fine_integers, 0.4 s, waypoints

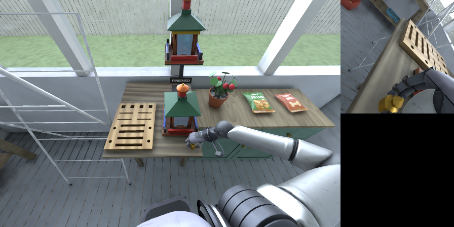R 354 -205 840, -1 0 -100, 49 87 0, 19, tips 13 23 104, 20 55 105, 5 54 105, -8 34 49. Base. Head -15 51. Camera 124 -23 1439, 61 -17 -78, -27 -96 0
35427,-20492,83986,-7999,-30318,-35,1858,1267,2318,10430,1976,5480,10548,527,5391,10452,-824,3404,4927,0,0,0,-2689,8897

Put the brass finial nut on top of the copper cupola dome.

38292,-19766,93605,-8001,-30312,-26,401,1336,3464,10108,1884,4864,10394,516,4937,10279,-825,3577,4712,15,21,0,-2683,8897
